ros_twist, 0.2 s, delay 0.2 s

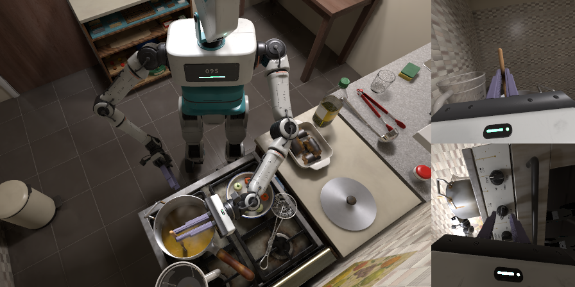R 436 -185 794, 87 49 0, -15 26 -96, 40. L 715 -109 1130, 43 -89 16, -90 -44 0, 11. Base. Camera 864 13 1978, -48 0 -88, 1 100 -1

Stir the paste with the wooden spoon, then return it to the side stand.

right_twist: {linear: {x: 0.000, y: 0.000, z: 0.000}, angular: {x: 0.00, y: 0.00, z: 0.00}}
right_gripper: {position: 0.040}
left_twist: {linear: {x: -0.112, y: 0.108, z: -0.002}, angular: {x: 0.01, y: 0.00, z: 0.00}}
left_gripper: {position: 0.000}
cmd_vel: {linear: {x: 0.000, y: 0.000}, angular: {z: 0.00}}
